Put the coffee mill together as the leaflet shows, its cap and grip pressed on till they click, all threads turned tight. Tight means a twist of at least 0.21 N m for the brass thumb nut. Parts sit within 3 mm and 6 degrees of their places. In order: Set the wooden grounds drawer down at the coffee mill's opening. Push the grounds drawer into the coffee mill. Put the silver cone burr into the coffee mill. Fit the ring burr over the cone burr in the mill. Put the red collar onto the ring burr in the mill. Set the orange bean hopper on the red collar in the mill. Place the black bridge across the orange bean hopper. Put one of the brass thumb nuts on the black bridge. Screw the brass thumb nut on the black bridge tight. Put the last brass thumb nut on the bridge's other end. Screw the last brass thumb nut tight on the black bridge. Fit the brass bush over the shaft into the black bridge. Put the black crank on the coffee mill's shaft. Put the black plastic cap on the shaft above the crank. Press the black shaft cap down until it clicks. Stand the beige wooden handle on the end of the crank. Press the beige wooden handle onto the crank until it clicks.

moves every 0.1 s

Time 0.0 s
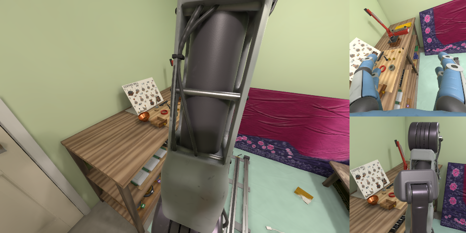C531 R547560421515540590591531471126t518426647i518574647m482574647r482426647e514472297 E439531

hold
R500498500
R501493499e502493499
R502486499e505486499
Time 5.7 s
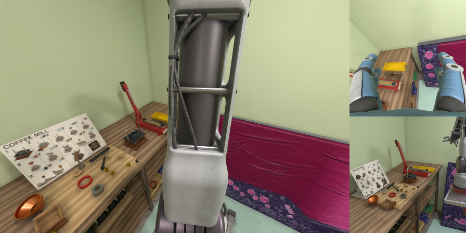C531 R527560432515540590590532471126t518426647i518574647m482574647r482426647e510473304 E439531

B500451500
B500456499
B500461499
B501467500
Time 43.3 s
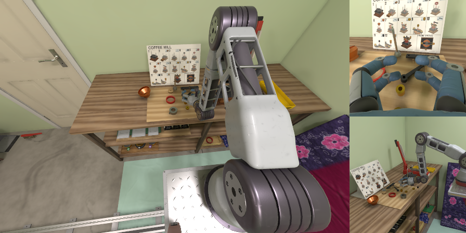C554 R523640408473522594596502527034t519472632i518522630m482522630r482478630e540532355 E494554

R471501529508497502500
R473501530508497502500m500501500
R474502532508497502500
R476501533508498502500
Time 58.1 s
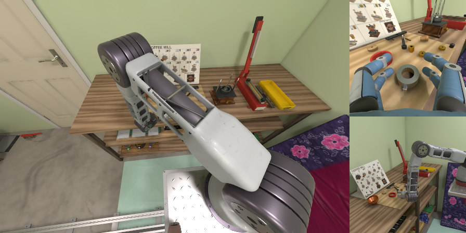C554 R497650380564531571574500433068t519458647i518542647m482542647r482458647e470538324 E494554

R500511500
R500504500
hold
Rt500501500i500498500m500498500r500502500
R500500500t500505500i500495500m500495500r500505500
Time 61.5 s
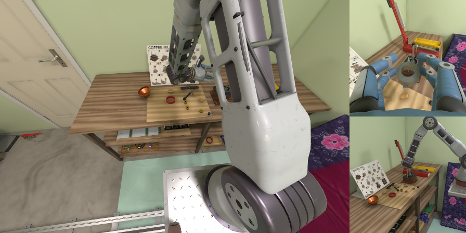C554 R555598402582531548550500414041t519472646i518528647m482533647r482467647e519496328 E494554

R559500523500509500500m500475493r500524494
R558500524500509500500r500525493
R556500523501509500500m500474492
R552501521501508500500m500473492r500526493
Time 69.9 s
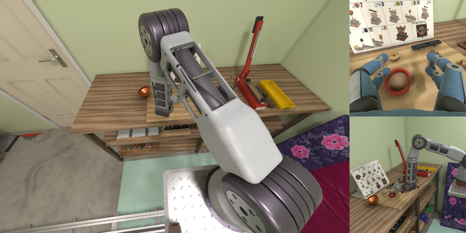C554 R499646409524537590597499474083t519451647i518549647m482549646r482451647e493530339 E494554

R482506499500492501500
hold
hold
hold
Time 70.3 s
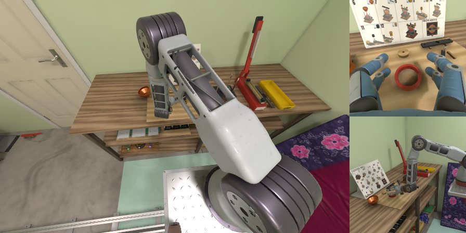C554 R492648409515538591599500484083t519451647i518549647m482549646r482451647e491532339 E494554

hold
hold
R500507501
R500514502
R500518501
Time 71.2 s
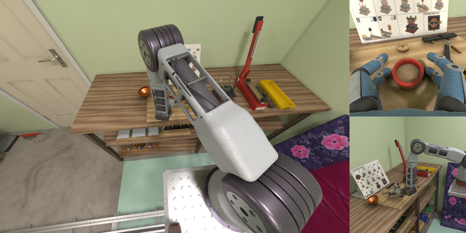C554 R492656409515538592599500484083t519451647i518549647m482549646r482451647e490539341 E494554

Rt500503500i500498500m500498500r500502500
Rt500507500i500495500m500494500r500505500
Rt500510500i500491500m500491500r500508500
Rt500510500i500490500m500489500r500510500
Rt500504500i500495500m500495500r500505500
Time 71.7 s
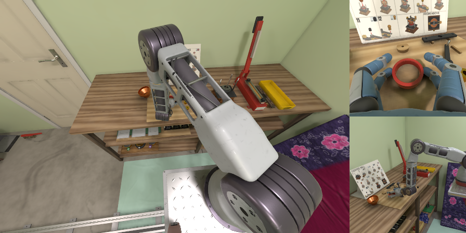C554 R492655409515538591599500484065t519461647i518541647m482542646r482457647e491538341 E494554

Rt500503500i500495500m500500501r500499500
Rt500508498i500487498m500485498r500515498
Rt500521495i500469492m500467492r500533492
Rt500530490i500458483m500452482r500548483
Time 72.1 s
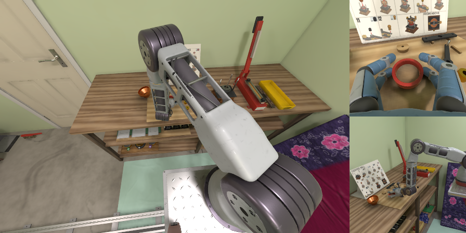C554 R492655409515538591599500484038t519472645i518526644m482540646r482459646e491538341 E494554

Rt500492502i500511502m500496500r500506500
hold
Rm500495500r500507500
Rm500493500r500509500
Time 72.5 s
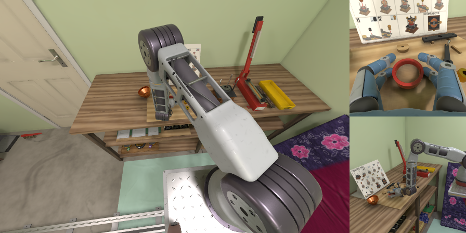C554 R492655409515538591599500484051t519466646i518533646m482541647r482458646e490538341 E494554

Rm500492500
Rm500491500r500510500
Rm500489499r500511499
Rr500512499
Rm500488499
Rm500487499r500513499
R500498500m500486498r500514499
R501487500m500485498
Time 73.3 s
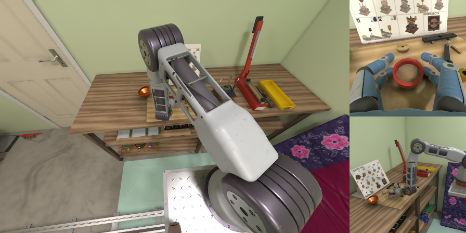C554 R492655409515538591599500484056t519464647i518536646m482541647r482459647e491538341 E494554

R503472500500501499500m500484498r500515498
R513458502500504499500m500483498r500516498
R524449503500508500500r500517498
R532445504500511500500m500482497r500518497
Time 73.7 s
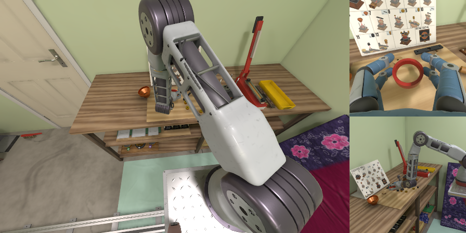C554 R499637410522538590597500477056t519464647i518536646m482541647r482459647e495524337 E494554

R534444504500512500500m500481497
R535444504500512500500m500480497r500519497
R537444504500512500500r500520497
R541449505500514500500m500479496r500521496
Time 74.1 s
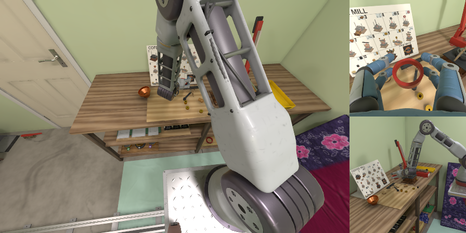C554 R515614411536538585592500461056t519464647i518536646m482541647r482459647e506504330 E494554

R546455506500516500500m500478496
R552465506501518499500r500522496
R558475507501519499500m500477496
R562487508500520500500m500476496r500523495
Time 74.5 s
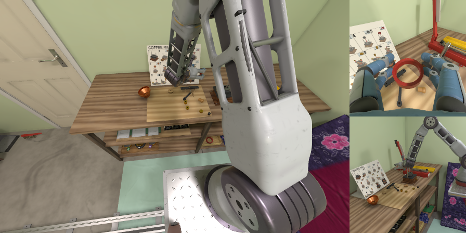C554 R534602413554537575581500442056t519464647i518536646m482541647r482460647e517494326 E494554

R564494508500521500500r500524495
R565499508500522499500m500475495
R565500507500522499500m500474495r500525495
R565499507500521500500m500473495r500526494
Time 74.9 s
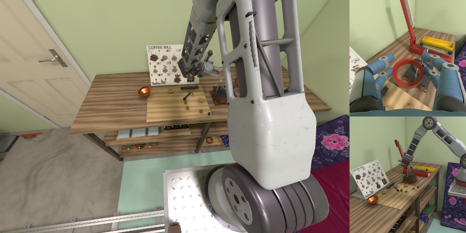C554 R565600416576538552557500418056t519464647i518536646m482541647r482460647e527497332 E494554

R564500508500521500500
R558500508501519499500m500472494r500527494
R550502506500516499500m500471494
R539509504500512500500m500470494r500528494
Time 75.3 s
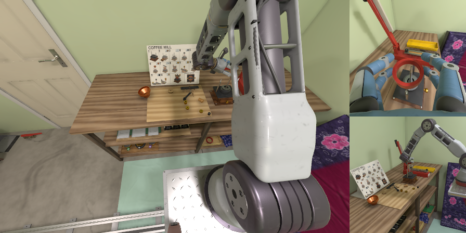C554 R589600418587537531534500406056t519464647i518536646m482541647r482460647e538503338 E494554

R528519504500509500500m500470493r500529493
R515529502500505500500m500469493
R505535501m500468493r500530493
R501537500
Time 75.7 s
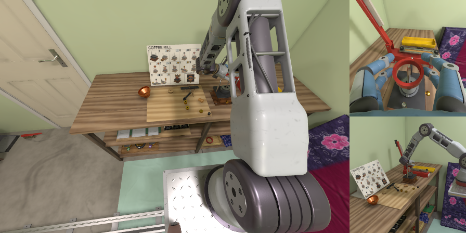C554 R595613418589538526528500404056t519464647i518536646m482540647r482460647e542512345 E494554

R500538500m500467492r500531492
R500538499m500466492
R499536500r500532492
R499523500m500465491
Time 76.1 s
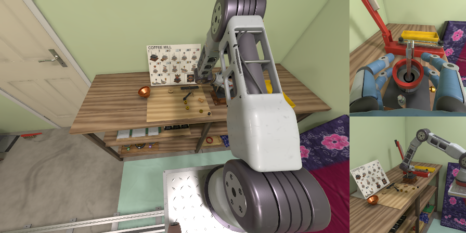C554 R594628418589537526528500404056t519464647i518536646m482540647r482460647e541524351 E494554

Rr500533491
R500500500m500464490r500534491
R500500500500500500500m500463490
Rr500535490
R501500499500500501500m500462490
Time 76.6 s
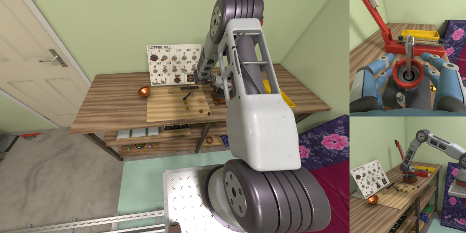C554 R594629418589537526528500404056t519464647i518536646m482540647r482460647e541525352 E494554

R502501499m500462489r500536490
R501503499500500501500m500461489
R500506500r500537489
R500506500m500460488
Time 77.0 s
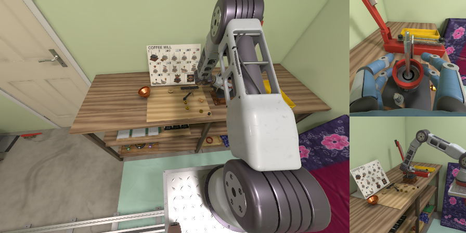C554 R595630418589538526528500404056t519464647i518536646m482540647r482460647e542526352 E494554

R500506500r500538489
R500506500m500459487
R500506500r500539488
R500506500
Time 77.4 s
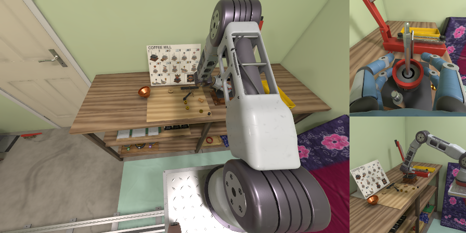C554 R595632418589538526528500404056t519464647i518536646m482540647r482460647e542527353 E494554

R500505500r500540488
hold
R500501500r500541488
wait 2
Rt500496500i500504500m500462489r500538489
Rt500493500i500507500m500465490r500535490
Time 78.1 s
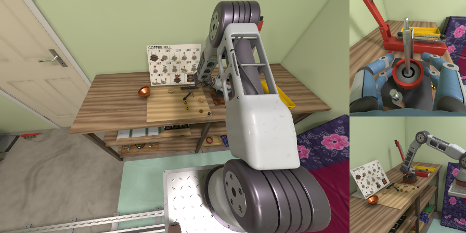C554 R595634418589538526528500404058t519463647i518537646m482540647r482460647e542528353 E494554

Rt500490500i500510500m500468492r500531492
Rt500489500i500511500m500473495r500527495
Rt500491500i500509500m500476496r500524496
Rm500478496r500522496
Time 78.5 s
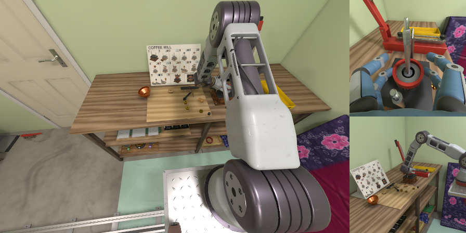C554 R595634418589538526528500404083t519450647i518549646m482540647r482460647e542528353 E494554

Rm500480497r500520497
Rm500482498r500517498
Rm500484498r500515498
Rm500486499r500513499
Rm500487499r500511499
Rm500489499r500509499
Rm500491499r500507499
Rm500493500r500505500
Rm500496500r500504500
Rm500497500r500502500
Rm500499500r500500501
Rm500501500r500498500
Rm500503500r500497500
Rm500504500r500496500
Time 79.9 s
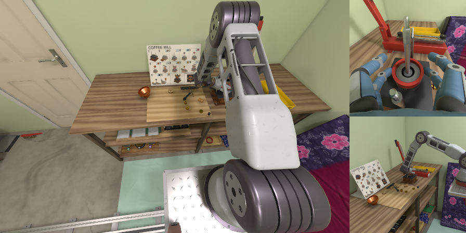C554 R595634418589539526528500404087t519448647i518551646m482543647r482456647e542529353 E494554

Rm500507500r500494500
Rm500507499r500494499
hold
Rm500503500
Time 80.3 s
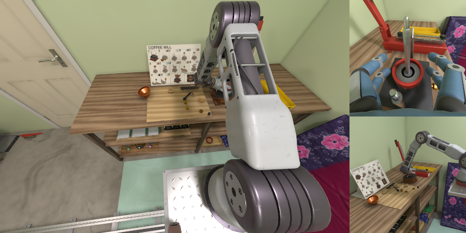C554 R595634418589538526528500404087t519448647i518551646m482551647r482449646e542529353 E494554

hold
Rr500499500
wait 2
R489493497
R477485494t500499500i500502500m500501500r500498500
R462476490t500495500i500505500m500505500r500495500
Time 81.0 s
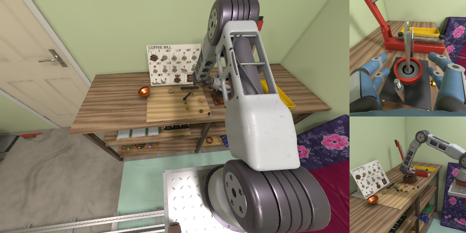C554 R590631417588538526528500404087t519448647i518552646m482552647r482448646e539526352 E494554

R453473488499498500500t500492500i500508500m500508500r500492500
R443479492496491500500t500490500i500510500m500510500r500490500
R439490498494483501500i500508500m500508500r500492500
R436498502493478501500t500496500
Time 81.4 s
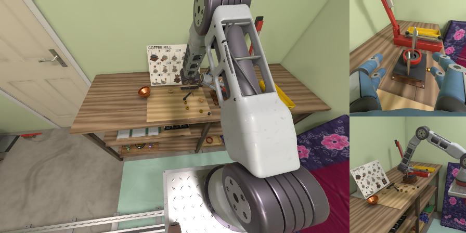C554 R568623414584540535540496409108t519438647i518562647m482562647r482438647e526516346 E494554

R436499503493476501500
R436500504492476500500
R436499504493477500500
R436500504494477501500
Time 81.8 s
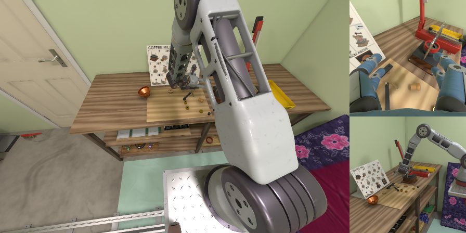C554 R541623416569545557568487428111t519436647i518563647m482564647r482437647e514511339 E494554

R436500504495477501500
R436499504495478500500
R436500504496478500500
R436500505496478500500
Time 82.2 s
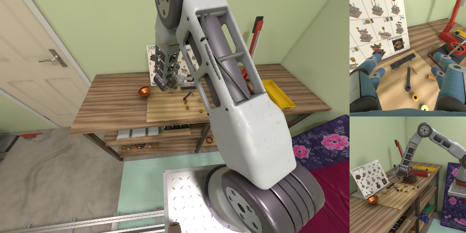C554 R514623419548550572587483454111t519436647i518563647m482564647r482437647e505509333 E494554

R437501505496478500500
R436503505496479500500
R437507504497479500500
R437511505497479499500
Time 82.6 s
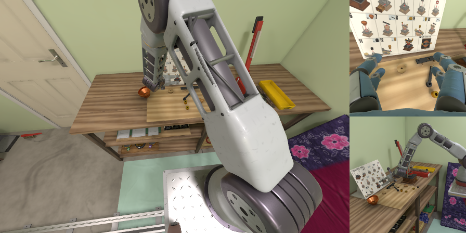C554 R487624421525554581597481483111t519436647i518563647m482564647r482437647e497510330 E494554

R439515505497480499500
R440519505498481498500
R441522505498481498500
R442524505498482498500
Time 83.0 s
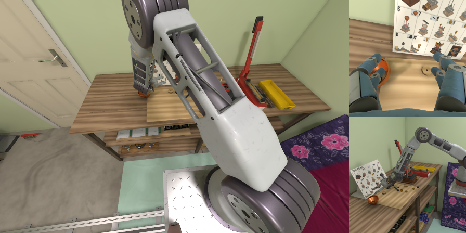C554 R461632423504556583597478510111t519436647i518563647m482564647r482437647e489517330 E494554

R445524505498483499500
R454521504499486499500
R467515503499489499500
R482508501
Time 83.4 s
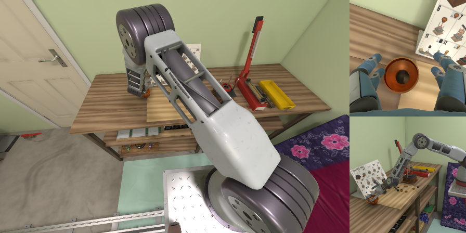C554 R441640425489558581592476530111t519436647i518563647m482564647r482437647e483527331 E494554

hold
hold
hold
R501506499501499501500
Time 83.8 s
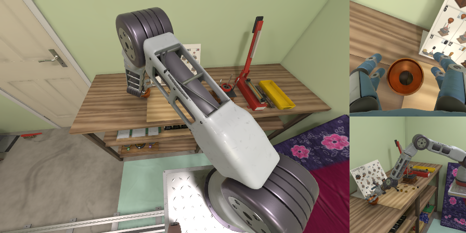C554 R439641425488558580592476531111t519436647i518563647m482564647r482437647e483528331 E494554

R501513498502499501500
R501517498502499501500
R500515499
R500510500
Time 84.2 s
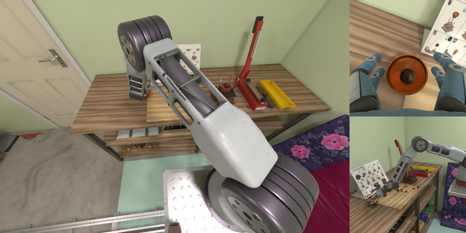C554 R440646424486556582592476532111t519436647i518563647m482564647r482437647e482533333 E494554

hold
hold
Rt500503500i500498500r500502500
Rt500507500i500495500m500496500r500505500
Rt500509500i500492500m500493500r500509500
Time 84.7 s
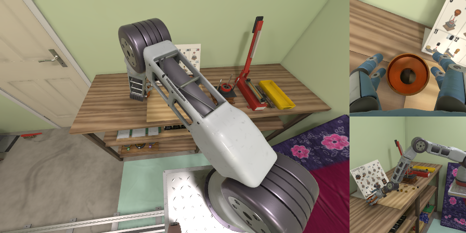C554 R439647424486556582592476532103t519441647i518560647m482561647r482440647e482533333 E494554

Rt500510500i500490500m500490500r500510500
Ri500495500m500490500r500505500
Ri500495500m500501500r500499500
Rt500503501i500484500m500484501r500518501
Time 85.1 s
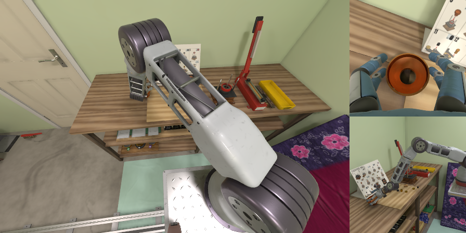C554 R439647424486556582592476532086t519449647i518552647m482556647r482443646e482533333 E494554

Rt500520500i500460495m500459496r500544495
Rt500538493i500441481m500436482r500566481
Rt500534492i500453481m500435480r500566479
Rt500480500i500535505m500495499r500504500
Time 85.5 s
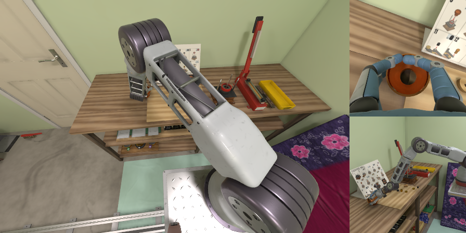C554 R439647424486556582592476532000t519484642i518497633m482554647r482446646e482533333 E494554

Rm500495499r500505500
Rm500494499
Rm500492500r500508501
Rt500497500m500491500r500510500
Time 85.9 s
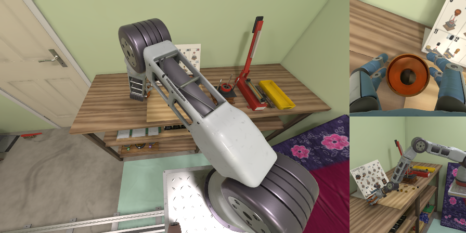C554 R439647424486556582592476532083t519450646i518549647m482555646r482444646e482533333 E494554

R500498500m500490501r500511501
R501487500m500489501r500512501
R504474500500501500500m500488501r500513501
R516462500501503501500m500487501r500514501
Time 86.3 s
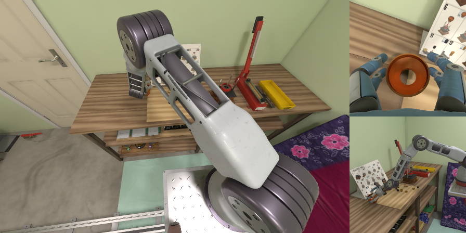C554 R441641424487556582592476531085t519449646i518550647m482555646r482444646e483529332 E494554

R530457499501506502500r500515501
R540453499501508503500m500486501r500516501
R543453499501509503500m500485501r500517501
R545454499502510503500m500484501r500518501
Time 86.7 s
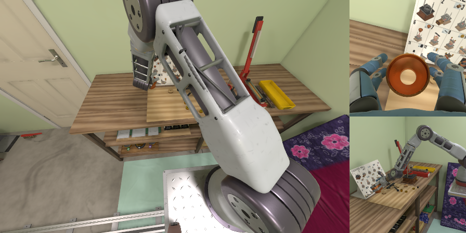C554 R457622424493554584596480520085t519449646i518550647m482555646r482445646e492512328 E494554

R545454499502510502500m500483501r500519500
R544455499502510502500m500482501
R546456499501510503500m500481501r500520500
R549460498501511503500m500480501r500521500
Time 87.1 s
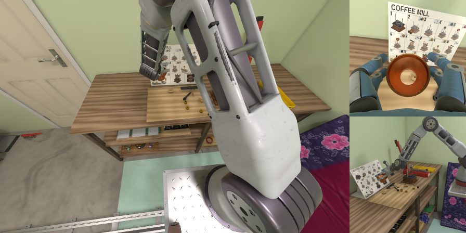C554 R477603423503552585598484506085t519449646i518550647m482555646r482445646e503497322 E494554

R552464498501512502500m500479500
R556473499501513502500m500478500r500522500
R559480499500514502500m500477500r500523500
R561488499499515502500m500476500r500524500
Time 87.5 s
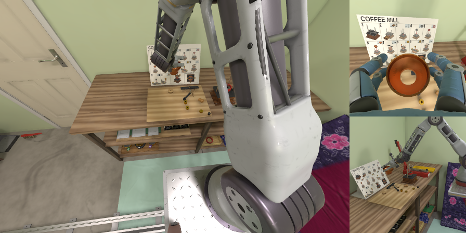C554 R500593422517552584598487488085t519449646i518550647m482555646r482445646e514487317 E494554

R561493499499515502500m500475500r500525500
R563497499500515502500
R563499498500515501500m500474499r500526499
R563500499499516501500m500473499r500527499
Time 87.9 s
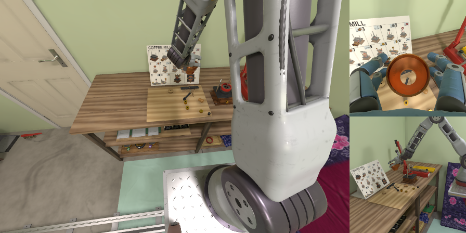C554 R527592421533553578594490467085t519449646i518550647m482555646r482445646e524484317 E494554

R562500499499516502500m500472499r500528499
R562499499500516502500m500471499
R563499498501516502500r500529499
R563500499501516502500m500470498r500530498
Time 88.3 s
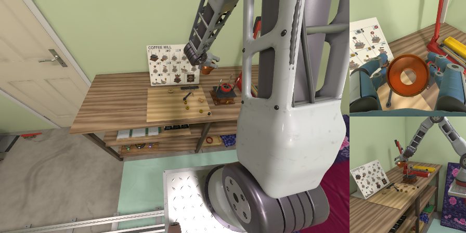C554 R554592420548554569585493447085t519449646i518550647m482555646r482445646e533484319 E494554

R563500499501517502500m500469498r500531498
R562500499502517502500m500468498
R562499499502516502500m500468497r500532498
R557500499502515502500m500467497r500533498
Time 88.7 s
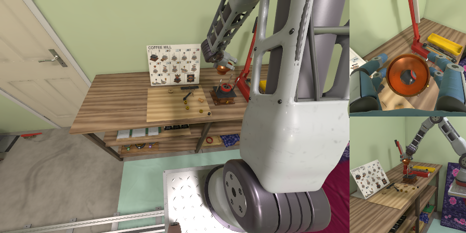C554 R580592420561555558570497429085t519449646i518550647m482554646r482445646e542486322 E494554

R549501500502513502500m500466497r500534497
R539507499502511501500m500466497
R530515499501508501500m500465496r500535497
R517526500500505500500m500464496r500536497
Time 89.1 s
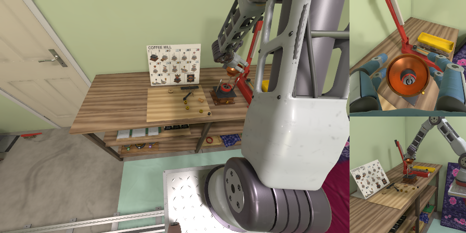C554 R595596419567555550560500420085t519449646i518550647m482554646r482445646e549489326 E494554

R507532500r500537496
R500536500m500463496
R499536499r500538496
R499536500m500462496r500539496
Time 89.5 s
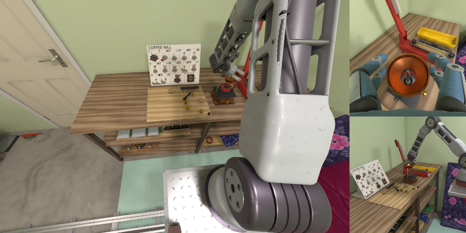C554 R596611419568555549559500419085t519449646i518550647m482554646r482445646e551498334 E494554

R499534500m500461495r500540495
R499522500
Rm500460495r500541495
hold
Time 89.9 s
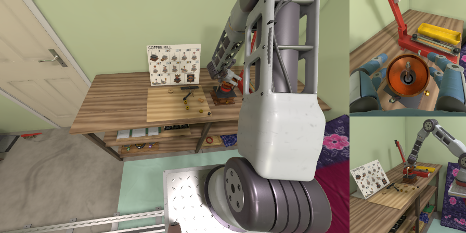C554 R596619419568554549559500419085t519449646i518550647m482554646r482445646e551504339 E494554

Rm500459495r500542495
hold
Rr500543494
R500500499m500458494
R500502499499500501500r500544494
